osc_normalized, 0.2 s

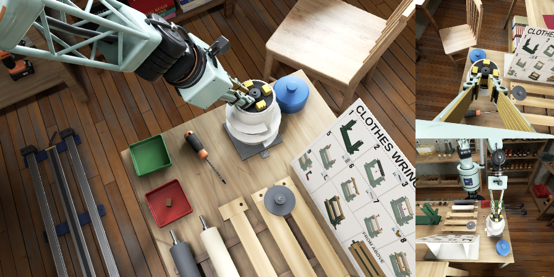R 814 348 256, 50 0 -86, 0 -100 0, 20. Camera 599 -61 1034, 10 40 -91, 90 -42 -8

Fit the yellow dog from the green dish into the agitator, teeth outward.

[0.000, 0.000, 0.000, 0.000, 0.000, 0.000, 0.64]
